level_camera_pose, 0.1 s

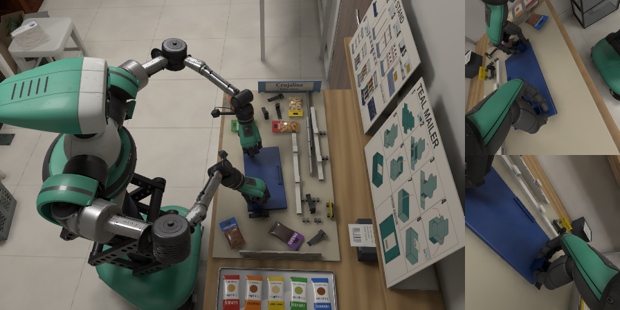R -10 1234 665, 3 98 -21, 99 0 17, 20, tips 14 27 124, 22 63 125, 6 61 125, -10 42 56, -22 41 51. L -40 1228 893, -2 97 25, -19 -25 95, 11, tips 9 -34 123, 20 -48 119, 2 -73 128, -16 -66 124, -28 -59 109. Base. Camera 2079, -6 82 57, 100 7 0
R498809416503598479599500517020t500500500i500500500m500500500r500500500l500500500 L490807473498597525481475595011t500500500i500500500m500500500r500500500l500500500 B500500500

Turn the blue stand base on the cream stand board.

R498808419507598481595500530005t504533487i499485494m499484492 L480808472492596525470474592000t509473488m502522493r504510497l500502500 B499500501
